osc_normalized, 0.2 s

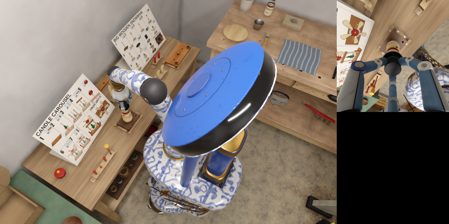R 423 -44 193, 0 0 -100, -99 -10 0, 32, tips 0 -24 145, 20 12 146, -21 12 146. Base. Camera -130 453 1281, 25 -45 -86, -87 -48 0

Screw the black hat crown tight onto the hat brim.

[-0.003, 0.003, -0.001, 0.000, 0.000, 0.146, 0.51, 0.000, -0.013, 0.001, 0.010, 0.009, 0.002, -0.008, 0.009, 0.003, 0.000, 0.000, 0.000]
